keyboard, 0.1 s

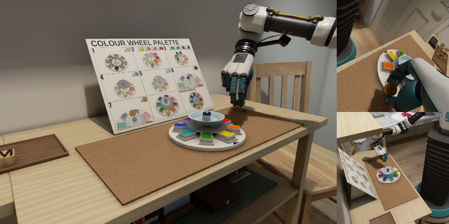R 210 169 672, 0 100 0, -56 0 -83, 22, tips 14 28 124, 24 65 125, 6 66 125, -10 42 56, -22 42 51. Base. Camera 256, 0 29 96, 100 1 0

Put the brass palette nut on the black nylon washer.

> a18 r5 s12 q1 x15
